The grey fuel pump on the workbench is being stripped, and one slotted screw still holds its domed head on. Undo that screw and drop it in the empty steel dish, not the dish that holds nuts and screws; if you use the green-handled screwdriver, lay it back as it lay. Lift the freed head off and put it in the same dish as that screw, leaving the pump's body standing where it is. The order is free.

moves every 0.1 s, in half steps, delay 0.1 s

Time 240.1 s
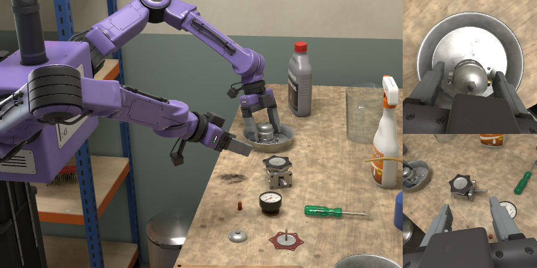C525 R517680612572555543551500414060e431610531 L539713695521594473422499438078e460624743

L480414521
L478414527e452486529
L472412533e447492534
L468412537e445496533
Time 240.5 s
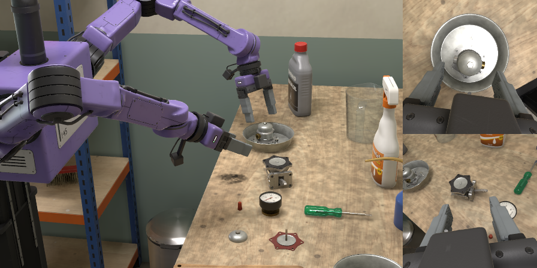C525 R517680612572554543551500414060e431610531 L536699698521594473422500437078e452620747

L472426533e455498527
L483456521e475500514
L494482508
hold
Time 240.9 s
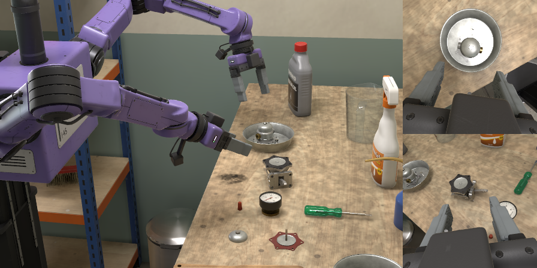C525 R517680612572554543551500414060e431610531 L531686704521594473422500438078e444620752

hold
hold
hold
hold
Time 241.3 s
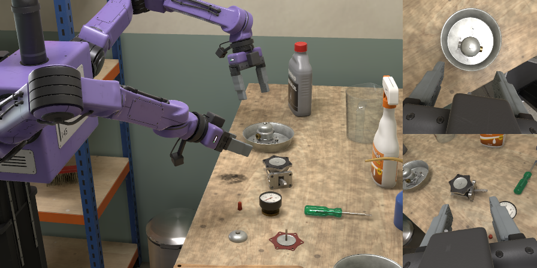C525 R517680612572555543551500414060e431610531 L531686704521594473422499438078e444620752

R500498500 L496496498
L496496500
L496496500
hold
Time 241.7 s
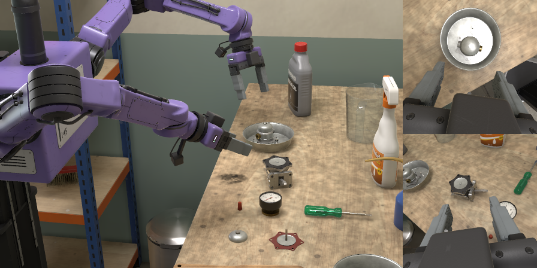C525 R517680612572555543551500414060e431609531 L531685704521594473422499438078e444620752

hold
hold
hold
hold
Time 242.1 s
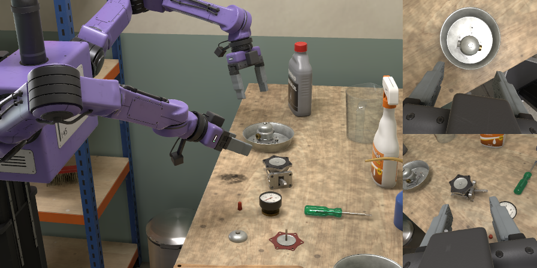C525 R517679612572555543551500414060e431609531 L530685704521594473422499438078e443620753

hold
hold
hold
hold
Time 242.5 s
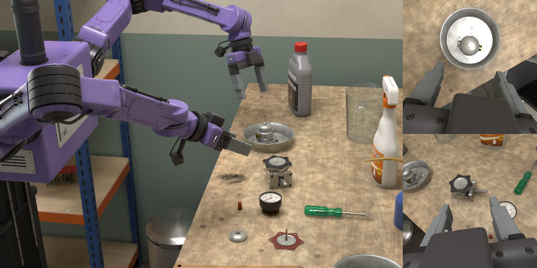C525 R517679612572555543551500414060e431609531 L530685704521594473422499438078e443620753

hold
hold
hold
hold
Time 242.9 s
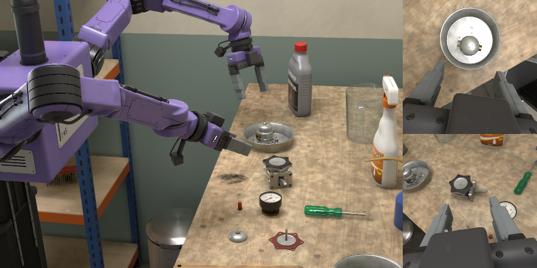C525 R517679612572555543551500414060e431609531 L530685704521594473422499438078e443620753

done
